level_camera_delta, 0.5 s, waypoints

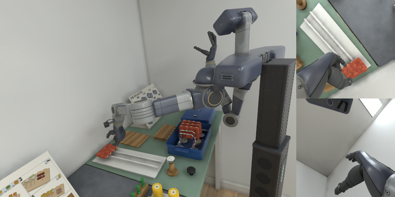R 335 63 1158, -54 -74 40, 66 -67 -34, 96, tips 15 -12 123, 21 106 124, 4 106 125, -13 107 122, -28 104 102. L -306 564 930, -71 59 39, -52 -81 28, 26, tips 15 -18 124, 15 -75 126, 6 -43 74, -10 -40 66, -21 -39 60. Base. Camera 694, -4 33 94, 99 13 0

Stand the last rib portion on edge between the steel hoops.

R499500501t500500500i500500500r500500500 L494567508500500500499t500500500i500500500m500500500r500500500l500500500 B500500500
